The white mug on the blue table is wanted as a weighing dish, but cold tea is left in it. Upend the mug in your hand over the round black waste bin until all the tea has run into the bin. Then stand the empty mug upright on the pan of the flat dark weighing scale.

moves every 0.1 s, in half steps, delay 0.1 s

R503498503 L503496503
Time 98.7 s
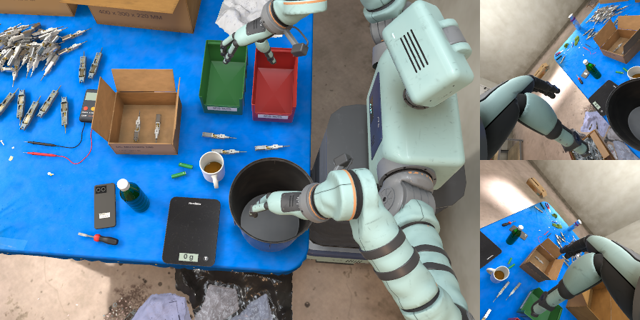C568 R499688383500600500400500508080t513490603i518589604m503590605e548662450 L514700304500600500600500492080t513510603i518411604m503411605e579688250

Rt500499500i500502500
Rt500493497i500508496m500505498
Rt500486493i500516491m500512493
Rt499483489i500517488m500514490
Rt500486489i500516488m500514490
Rt500491492m500511492
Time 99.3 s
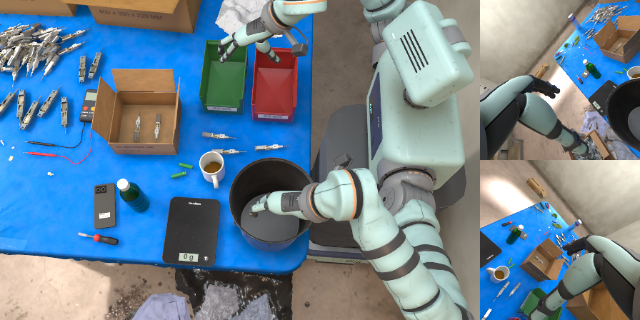C568 R499688383500600500400500508080t512478598i518601599m503599600e548662450 L514699304500600500600500492080t513510603i518411604m503411605e579688250

Rt500496495i500505495m500508494
hold
Rt500499499i500501499
R502502502 L502504502
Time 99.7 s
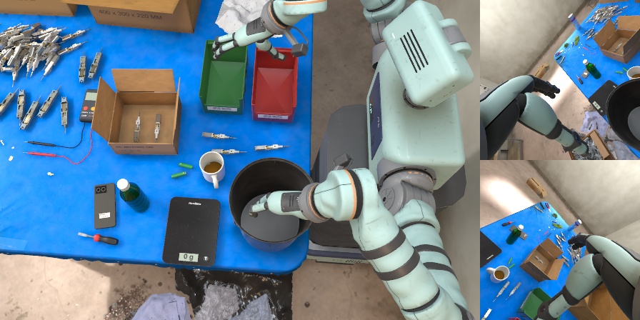C568 R499688383500600500400500508080t512470589i518609590m503610591e548662450 L514699304500600500600500492080t513510603i518411604m503411605e579688250

R500518502e502514498 L500518502e507512504
R498536502e502528498 L500534502e512524509
R499546504e498540502 L500546502e512534509
R501548504e495540505 L500550502e517532508
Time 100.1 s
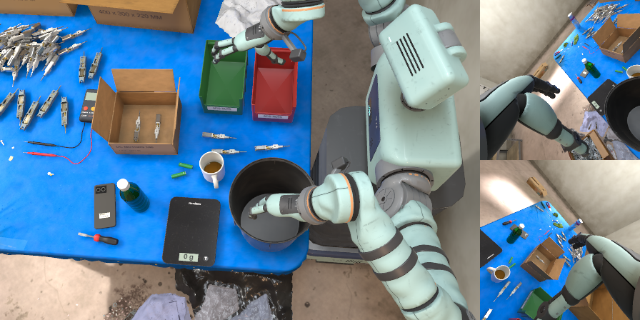C568 R499693383500600500400500508080t512469589i518610590m503611591e548666450 L513705304500600500600500492080t513510603i518411604m503411605e581691250

R502540502500500500500e495536503 L503538503e518528512
R505534503e498534502 L506532501e525522518
R508528502e498534502 L508530502e532518523
R510518502e500532498 L510518502e534514530
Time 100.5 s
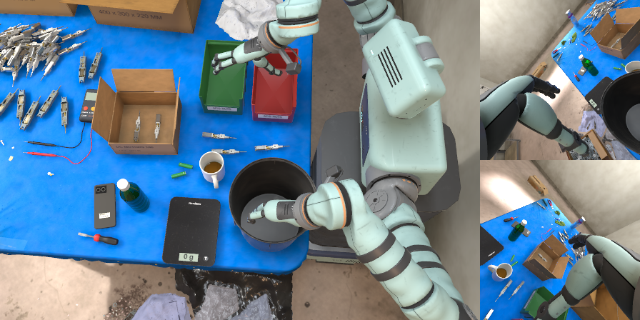C568 R498703383501600500400501508080t512469589i518610590m503611591e547674451 L513715304500600500600500492080t513510603i518411604m503411605e585698253

R510504502e505516497 L508504502e529502527
Le515496514
R504494501 L504494501
L504498501
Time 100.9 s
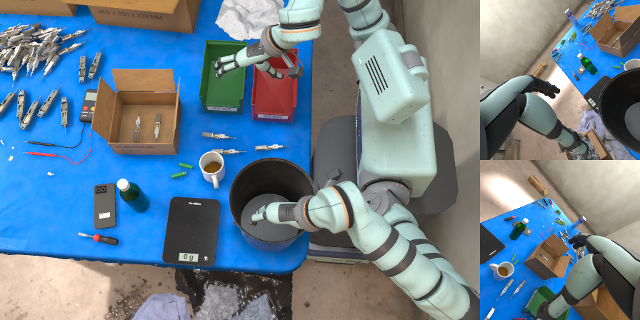C568 R499705383500600500400500508080t512469589i518610590m503611591e548678450 L513717304500600500600500492080t513510603i518411604m503411605e591699258

hold
hold
R495504503498498500500
R481518502497494497500
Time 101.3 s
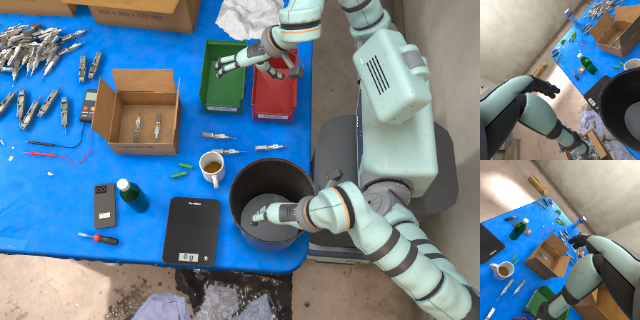C568 R499705383501600500400501508080t512469589i518610590m503611591e548678450 L514717303500600500600500492080t513510603i518411604m503411605e591699258

R464534498497490495500
R448554495493484494500
R436574494490480492500
R426592494484478488500
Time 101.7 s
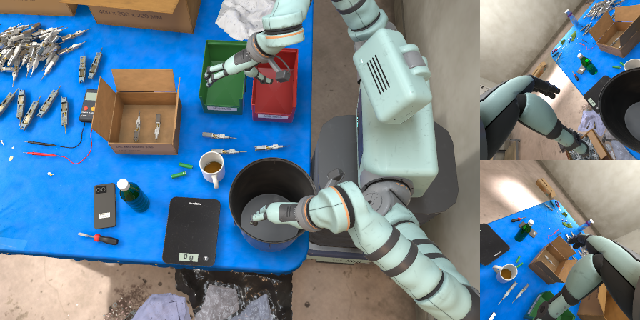C568 R490716382505600496400505498080t512469589i518610590m503611591e538686453 L514717303500600500600500492080t513510603i518411604m503411605e591699258

R423610496480476489500e427592527
R425624496475476491500e429612534
R431638499469478491500
R440646501465482492500
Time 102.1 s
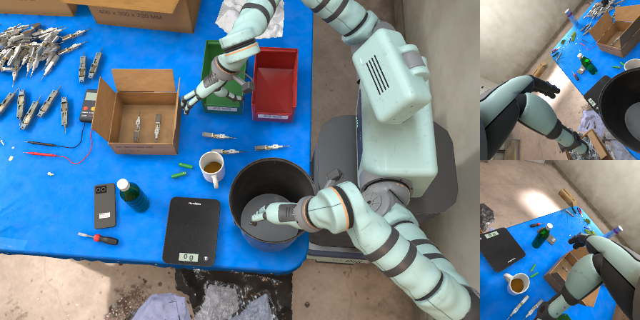C568 R475738380515598485403512481080t512469589i518610590m503611591e526702457 L513718303500600500600500492080t513510603i518411604m503411605e591699258

R452648506464486494500
R463648510464490496500e481644539
R476644515464496498500e496646538
R486634519465502499500e509632533
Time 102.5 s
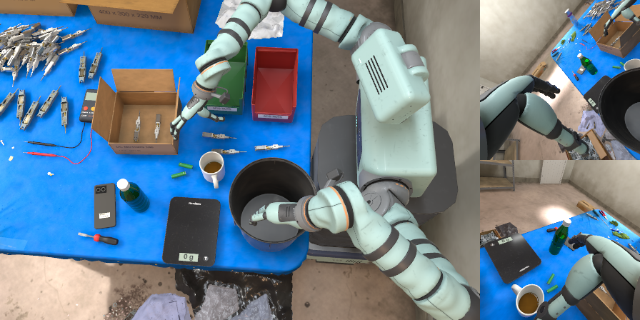C568 R463770380523590463406510467080t512469589i518610590m503611591e518732465 L513717304500600500600500492080t513510603i518411604m503411605e592699258

R495620522469504500500e520616529
R501602523475506501500e526598524
R506582520481508502500e527580518
R509562516485508501500
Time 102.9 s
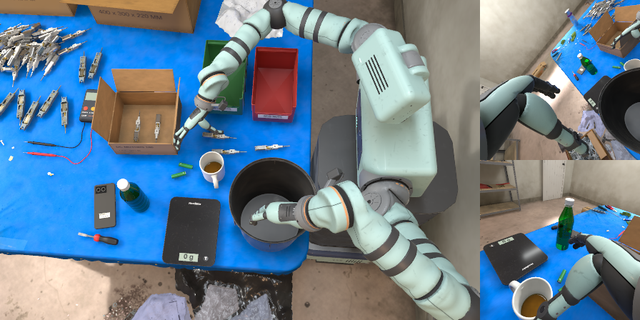C568 R461797383522579443406503467080t512469589i518610590m503611591e522757472 L514717304500600500600500492080t513510603i518411604m503411605e592699258

R508540512491504502500
R505518507496502501500
hold
R502498500
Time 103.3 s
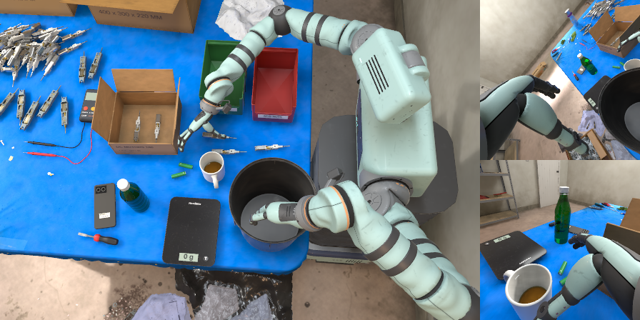C568 R462807386520574436404500471080t512469589i518610590m503611591e526766474 L514717304500600500600500492080t513510603i518411604m503411605e591699258

hold
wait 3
R504494501
hold
hold
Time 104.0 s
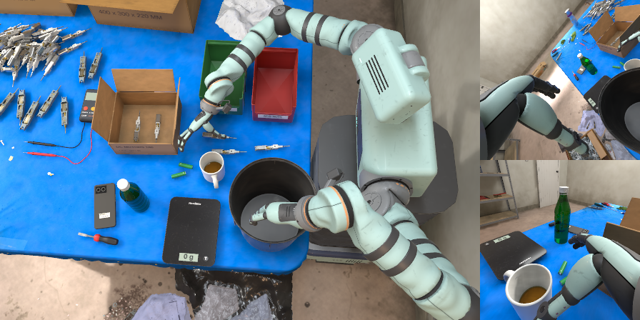C568 R462807386520574436404500471080t512469589i518610590m503611591e526766474 L514718304500600500600500492080t513510603i518411604m503411605e591699258

hold
R507506495t500504503i500495504m500495504
R511520488500498500500t500504504m500492507
R515534479i500495504m500495504
R516544473498498500500t500505504i500495504m500495504
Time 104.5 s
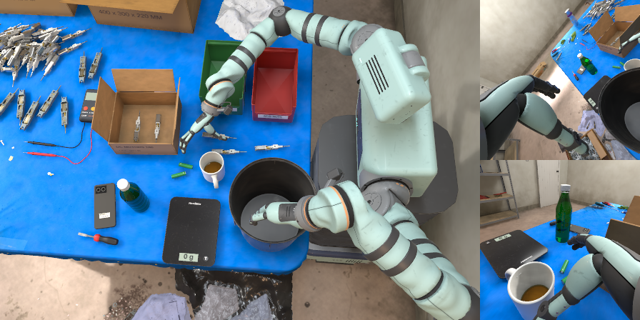C568 R463809385520574436405500470080t512471591i518607593m503607594e526767474 L514717304500600500600500492080t513510603i518411604m503411605e591699258

R515546470t500508506i500495504m500494504
R513542470t500509506i500495504
R511532476t500508505i500494504m500495504
R508522483i500494504m500495503
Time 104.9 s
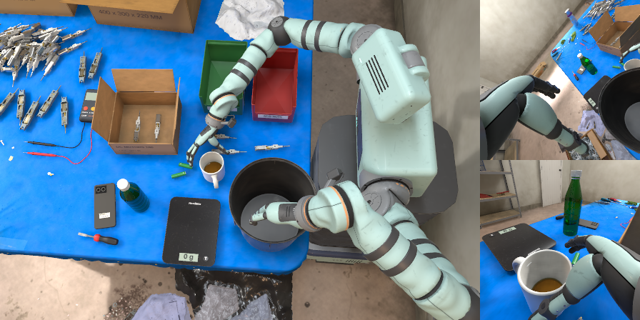C568 R466820378521574436405500469080t512479598i518601597m503601599e525774469 L514718304500600500600500492080t513510603i518411604m503411605e591699258

R506510493t501502501i500494503m500497501
R504500499498500500500t501508502i500490503m500494501
Rt501502499i500495501m500497500
Rt500500499i500497501m500497501
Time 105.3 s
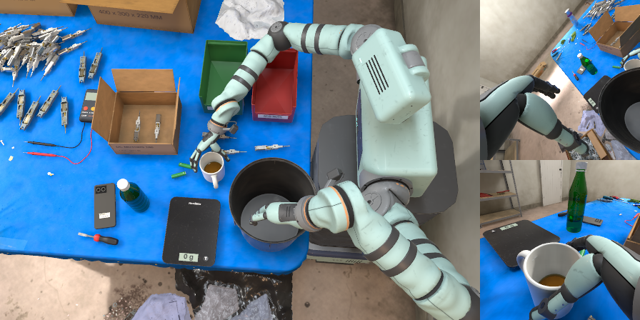C568 R467823376521573436405500469080t513485601i518593601m503596601e526776467 L514718304500600500600500492080t513510603i518411604m503411605e591699258

Rt500498499i500500501m500499501
Rt500500501i500499501m500499501
Rt500503502i500497502m500497502
R502496500t500502502i500500501m500498502
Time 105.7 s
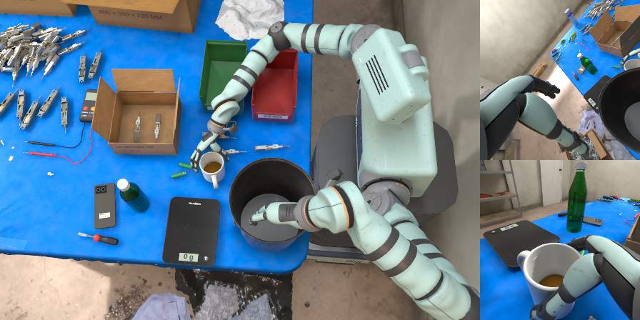C568 R467823376521573435405500469080t513486600i518590603m503593602e526776467 L514718304500600500600500492080t513510603i518411604m503411605e591699258

Rt500506503i500496502m500493502
Rt500497499i500495501m500490502
Ri500502499m500490501
hold
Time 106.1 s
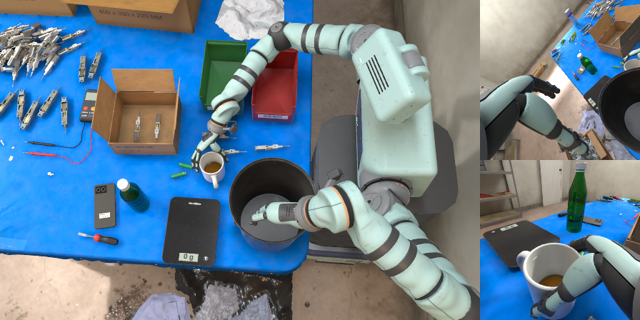C568 R467823376521573435405500469080t512488602i517588604m503586605e526776467 L514718304500600500600500492080t513510603i518411604m503411605e591699258

Rm500495500
Rm500495500
Rt500508502i500496501m500497500
Rt500522505i500487503m500494500
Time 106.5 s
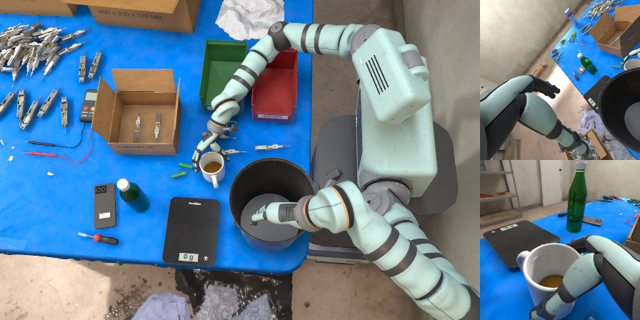C568 R467823376521573435405500469080t512484600i518592603m503580605e526776467 L514718304500600500600500492080t513510603i518411604m503411605e591699258

Rt501534504i499479504m500490500
Rt501530502i499481503m500487499
Rt501528502i500482503m500481498
Rt501529502i500482503
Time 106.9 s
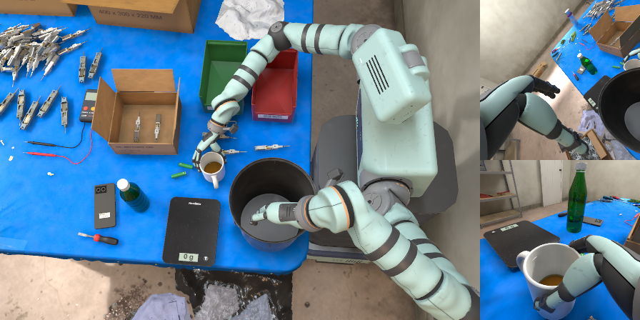C568 R467823376521573435405500469072t513496604i517582605m503580605e526776467 L514717304500600500600500492080t513510603i518411604m503411605e591699258

R502494500t501530502
R502492500m500484498
R502486500
R502476500
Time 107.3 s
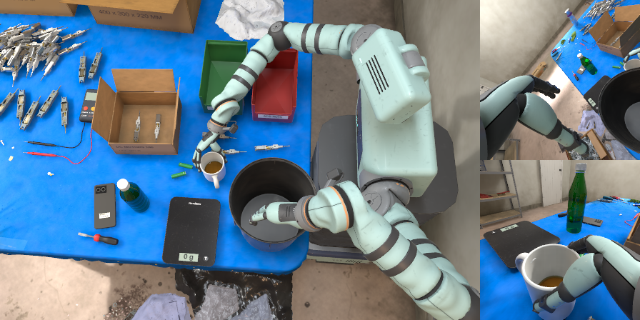C568 R467823376521573435405500469074t512493604i517581606m503577606e525776467 L514718304500600500600500492080t513510603i518411604m503411605e591699258

R502458500
R504440501
R504422499
R505412495
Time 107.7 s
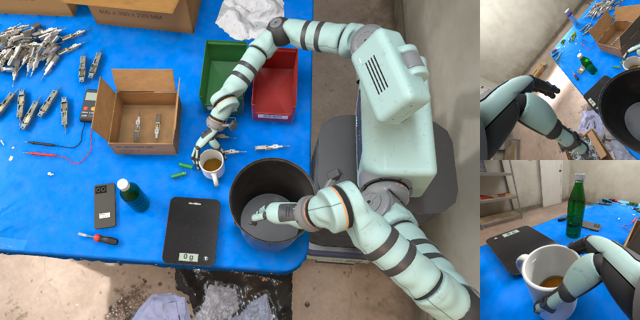C568 R467815376521573435405500469074t511493604i517582606m503578606e525772469 L513718304500600500600500492080t513510603i518411604m503411605e592699258

R506410493
R506412491
R508422491
R508436493
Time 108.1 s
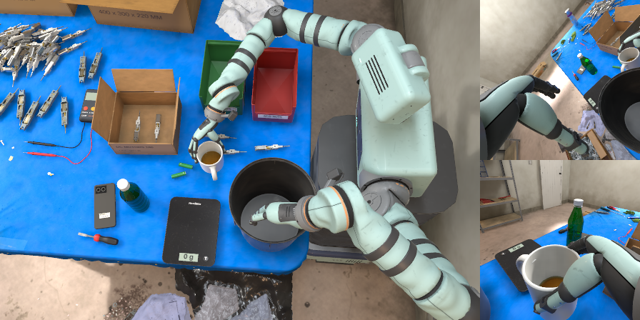C568 R467794374521573435405500469074t511493604i517582606m503578606e522759471 L513718304500600500600500492080t513510603i518411604m503411605e592699258

R507452495t504532502i499483502
R507466497
R506480499500500502500
hold
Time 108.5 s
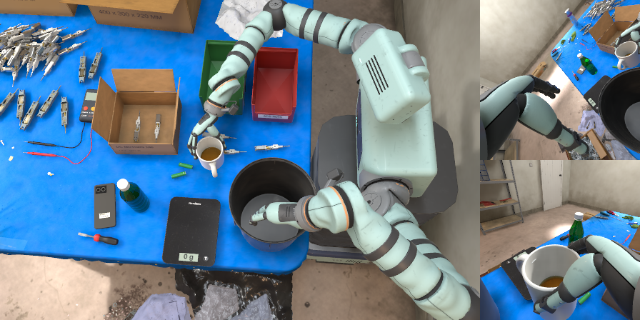C568 R468785372521573435405500469074t511493604i517582606m503577606e521755471 L514718304500600500600500492080t513510603i518411604m503411605e591699258

hold
R502496502
hold
hold
